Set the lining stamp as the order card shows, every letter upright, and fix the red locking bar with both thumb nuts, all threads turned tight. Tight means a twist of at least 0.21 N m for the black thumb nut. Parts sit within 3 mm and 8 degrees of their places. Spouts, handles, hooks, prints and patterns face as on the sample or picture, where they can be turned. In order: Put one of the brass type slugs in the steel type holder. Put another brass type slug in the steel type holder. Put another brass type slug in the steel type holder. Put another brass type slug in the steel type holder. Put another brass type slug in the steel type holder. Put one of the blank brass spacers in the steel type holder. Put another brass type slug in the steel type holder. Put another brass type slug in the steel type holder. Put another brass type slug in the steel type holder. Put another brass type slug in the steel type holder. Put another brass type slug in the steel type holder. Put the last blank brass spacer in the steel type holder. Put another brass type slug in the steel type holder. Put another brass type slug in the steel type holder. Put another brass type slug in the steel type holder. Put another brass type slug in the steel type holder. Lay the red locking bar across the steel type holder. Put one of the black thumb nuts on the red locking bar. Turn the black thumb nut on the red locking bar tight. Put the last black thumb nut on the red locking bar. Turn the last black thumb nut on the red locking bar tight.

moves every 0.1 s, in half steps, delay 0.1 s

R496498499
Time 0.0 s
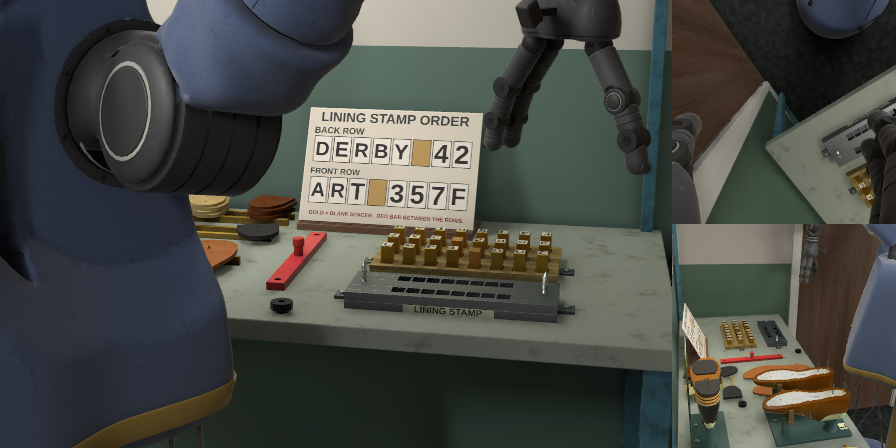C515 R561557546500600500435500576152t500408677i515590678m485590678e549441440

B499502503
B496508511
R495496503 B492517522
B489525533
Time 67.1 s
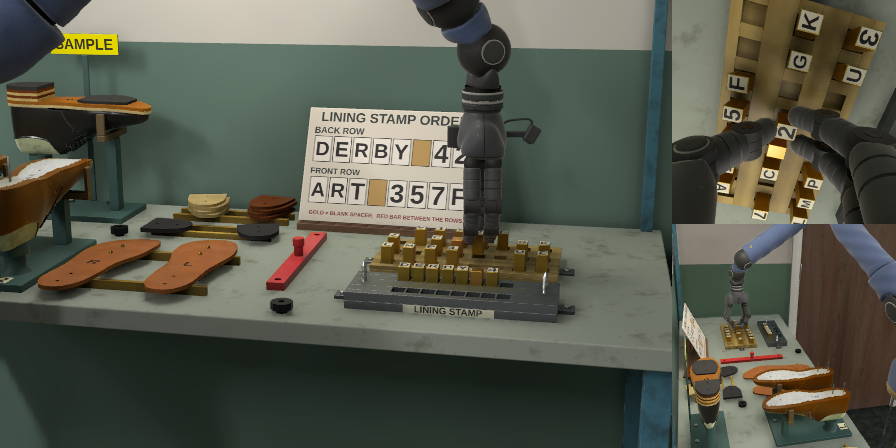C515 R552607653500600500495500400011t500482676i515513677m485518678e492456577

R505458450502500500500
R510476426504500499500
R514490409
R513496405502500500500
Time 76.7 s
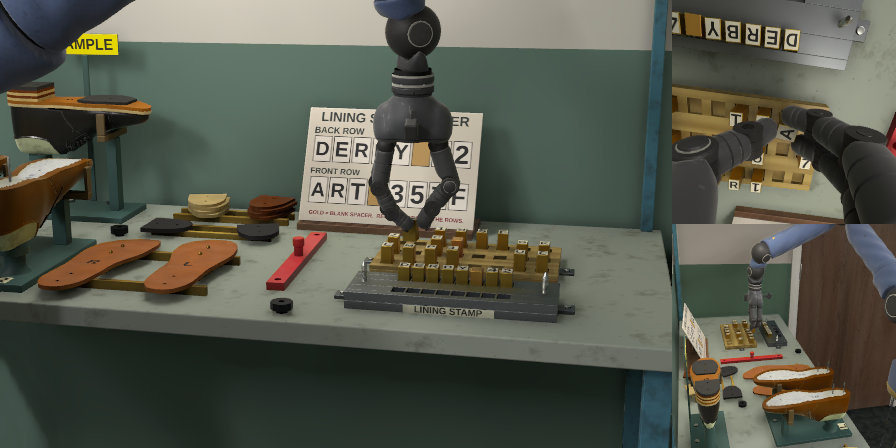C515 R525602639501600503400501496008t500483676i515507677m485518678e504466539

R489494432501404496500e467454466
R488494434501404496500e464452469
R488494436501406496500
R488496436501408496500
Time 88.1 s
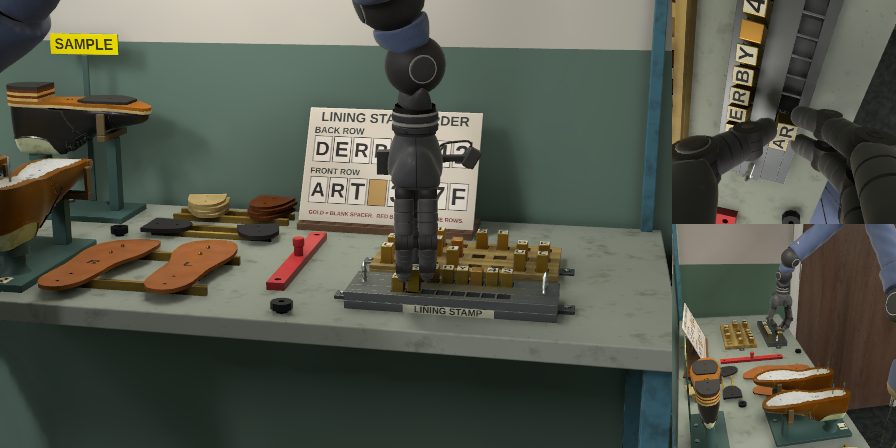C515 R525609608501600505497505400012t500482677i515516678m485518679e489449527

R496504499
R498506498
R498508498
R498508498
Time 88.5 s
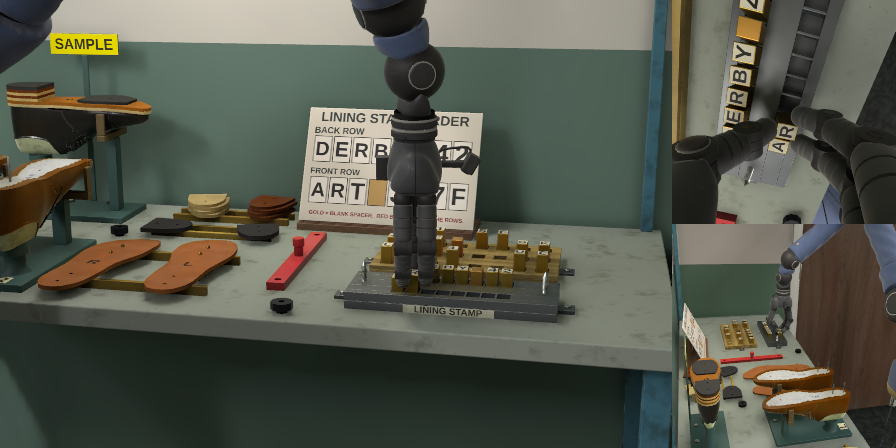C515 R525611609501600505497505400012t500482677i515516678m485518679e490450528

R498504498
hold
R497498497
hold
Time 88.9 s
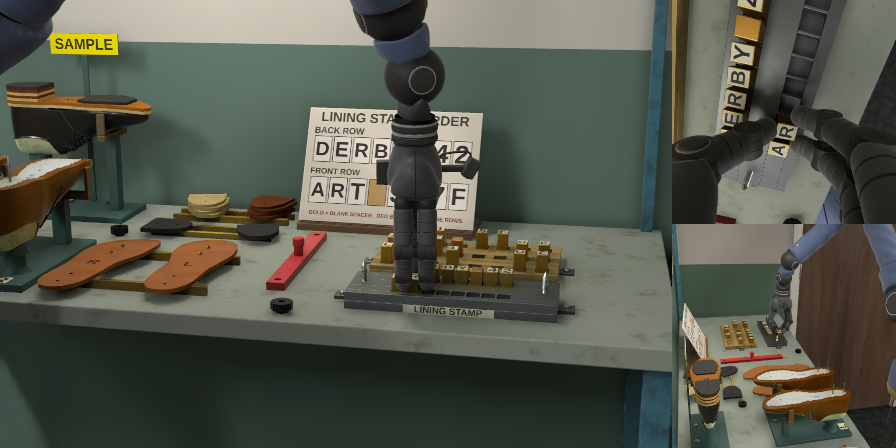C515 R525612609501600505497505400012t500482677i515516678m485517678e491451528

Rt500505498i500499499
Rt500502499m500497499
R498498498500498500500t500499500i500501500m500501500
Rt500499500i500503501m500502500
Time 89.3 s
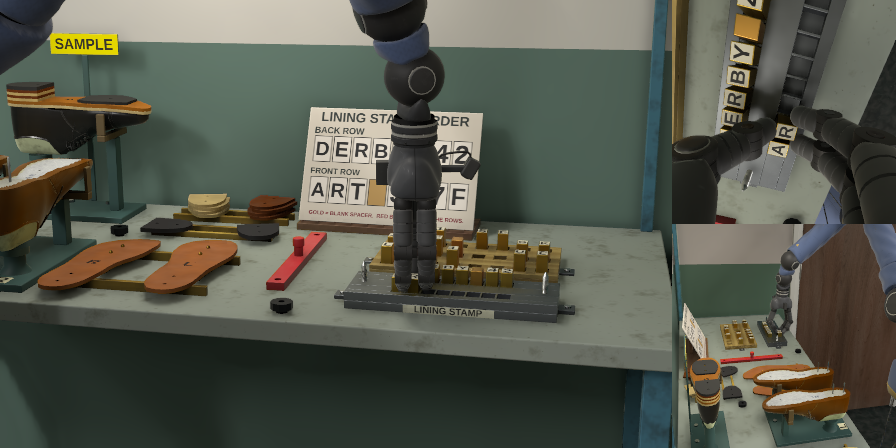C515 R525612609501600505497505400013t500481677i515515677m485518678e491451528

R498496498500500500500t500498500i500504501m500503500
R498492500496502501500t500496500i500505500m500504500
R498484500491502502500i500504500m500504500
R498472502492500500500t500497500i500503500
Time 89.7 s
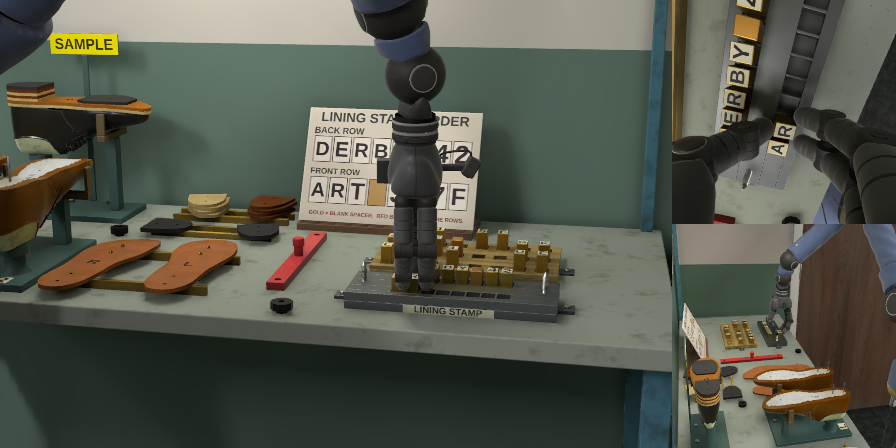C515 R525611609500600502496502400021t500477677i515520678m485522679e490450531

R496462499
R499466504500518500500
R505474513500542500500i500501500
R511486523500566500500m500499500
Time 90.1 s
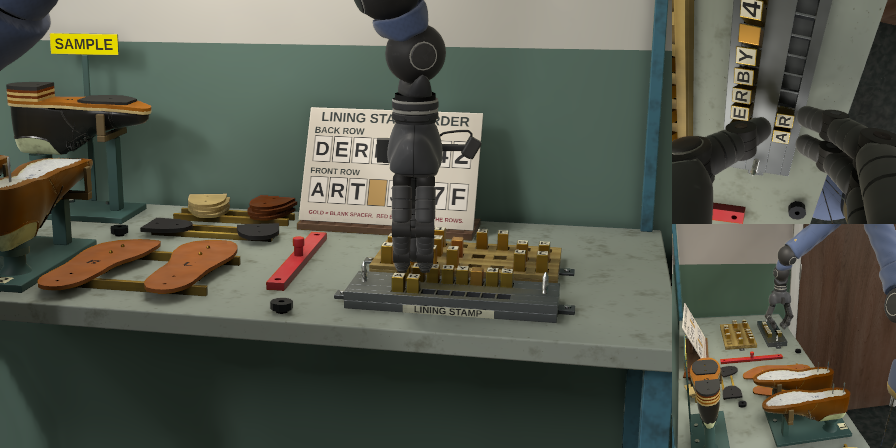C515 R525605610500600500481500402024t500476677i515521678m485523679e489448530

R513494532500586500500
R513498534500596500500
R513498534500596500500e537544508
R513496534502596500500e535544510
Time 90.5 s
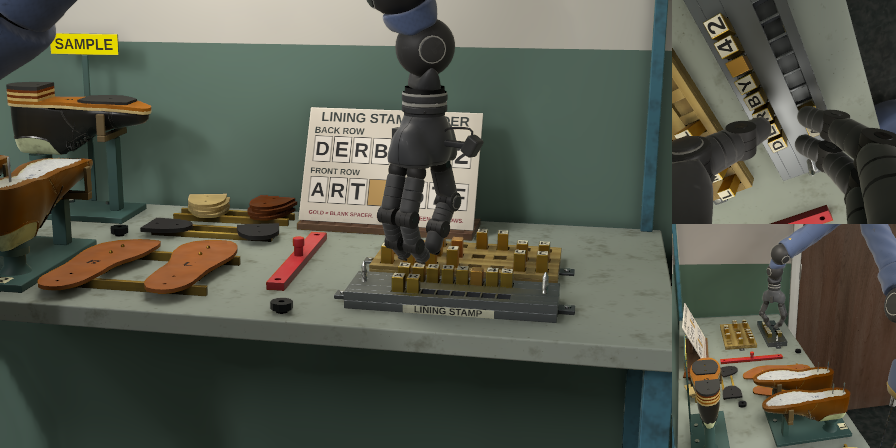C515 R529604617500600500423500436024t500476677i515522678m485522678e495456530

R515496534500598500500
R513498534500598500500
R513498534500598498500
R513498534500598498500
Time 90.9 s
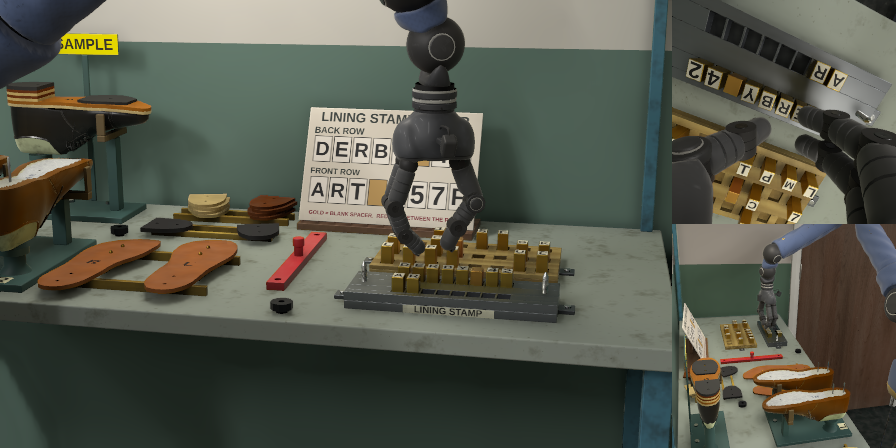C515 R532604625500600500400500506024t500476677i515522678m485522678e502466531

R513496534500596500500
R515496534500596500500
R513498534500596500500e528548521
R513498534500598500500
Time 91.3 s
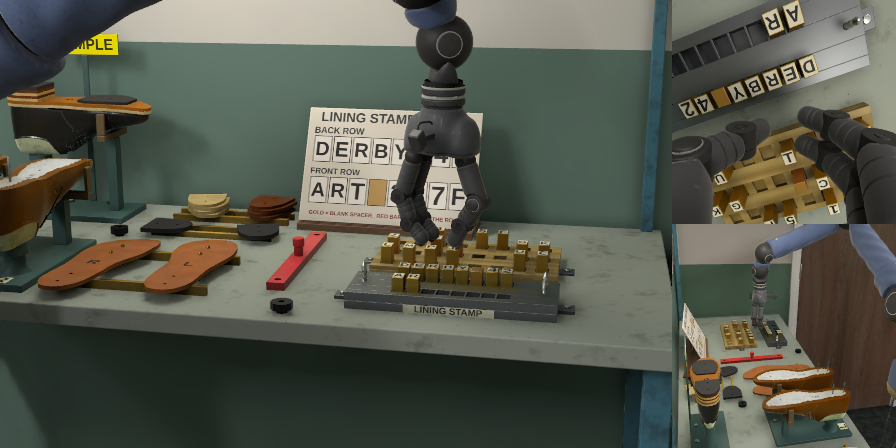C515 R536604633500600500431500572024t500476677i515522678m485522678e509476534

R513496532500598500500
R513498532500592500500
R512498529500586498500
R509500523500568498500e510522527
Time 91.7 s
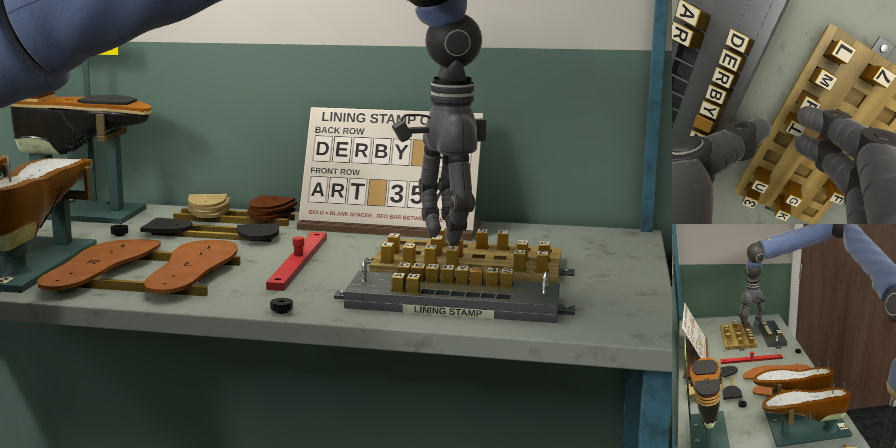C515 R540604641500600500494500600024t500476677i515522678m485522678e514487538

R505502513500546500500e498492528
R501510506500526500500e499496522
R498524502e506512512
R498528498e510524508
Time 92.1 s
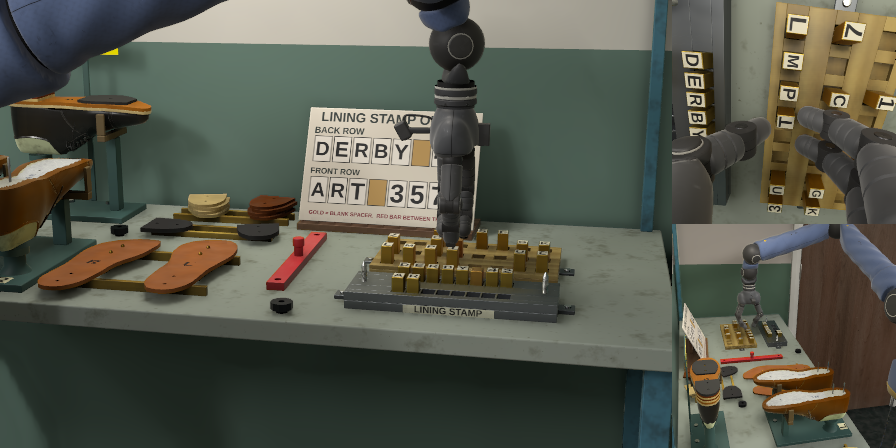C515 R541608643500600500517500598024t500476677i515522678m485522678e514486542

R498522498e509522506
R498512500
hold
hold
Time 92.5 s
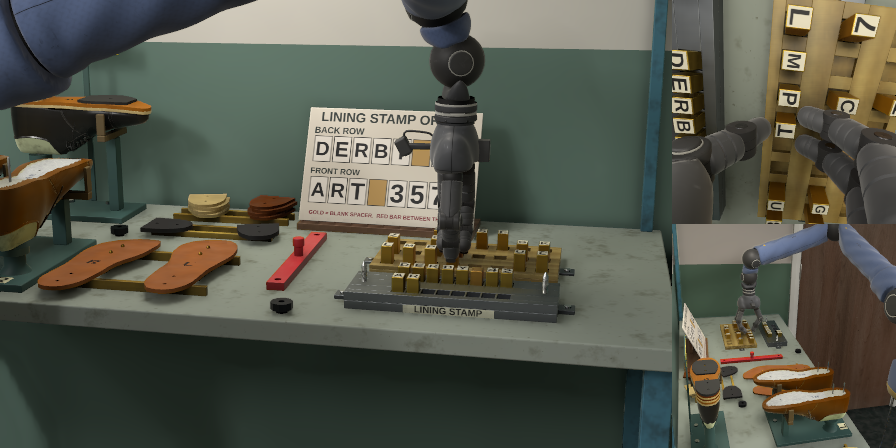C515 R541612643500600500517500599024t500476677i515522678m485522678e515488543

hold
R498500498500494500500t500502500i500499500m500497500
R498500498500488500500t500506500i500495500m500494500
R498500498500486500500
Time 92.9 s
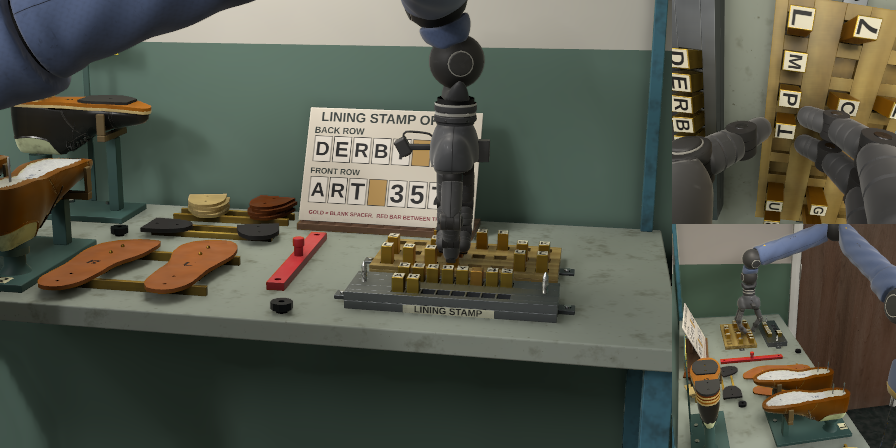C515 R541612643500600500512500599020t500478677i515521678m485520679e515488543

R497498497500486498500t500506500i500495500m500494500
Rt500501499i500499500m500498499
Rt500504498i500498499m500496498
Rt500506497i500497498m500493497
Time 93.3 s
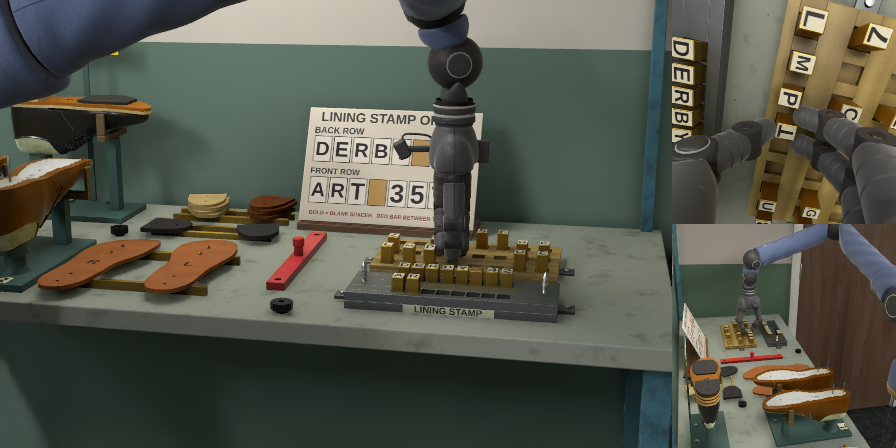C515 R541612643500600500506500600015t500481677i515518678m485518679e514487543

R498496500m500494498
R498490500t500506498i500497499
R498480498m500493498
R498464498t500505499i500500501m500494498
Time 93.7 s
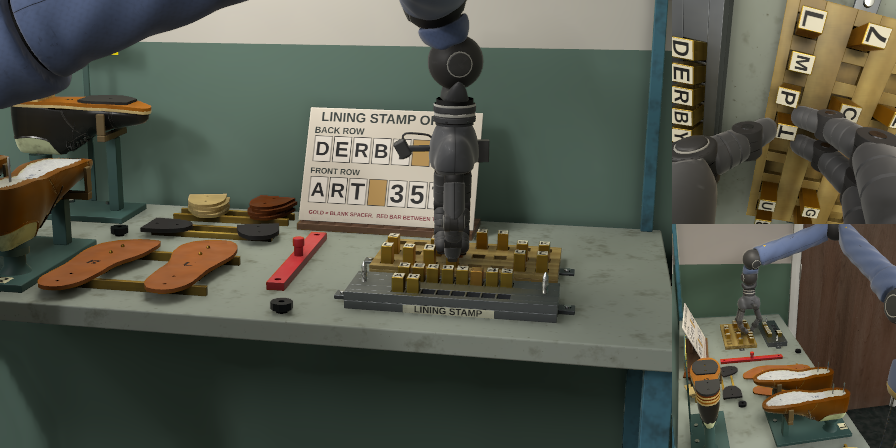C515 R541611643500600500506500600012t500482676i515516677m485518679e514486543

R497454497500494500500t500503499i500501501
R494452488500472500500t500504499
R491460477500446500500i500500499
R491474467502422500500t500505498i500499499m500493497e477456483
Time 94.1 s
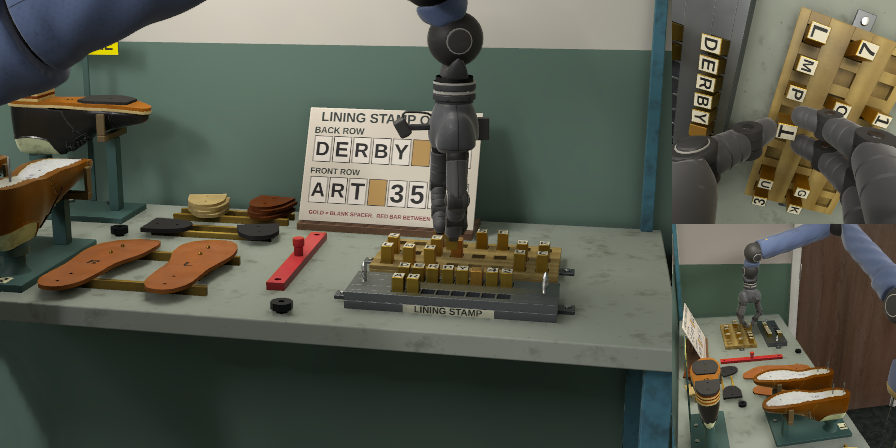C515 R540602640501600500485500599013t500482676i515516677m485518679e510479540

R488490460502408500500e476454480
R489496459500402498500t500506498i500499500m500492497
R486496460500398498500
R486494460500400498500
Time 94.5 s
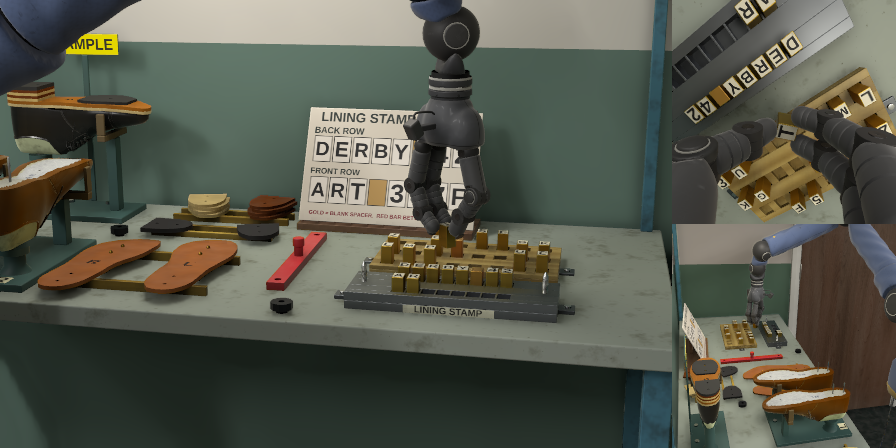C515 R537602632500600501422500562012t500482676i515516677m485518678e504468536

R488494460502404498500
R488496460500404498500
R488496460501404496500e470458497
R488496460501404496500
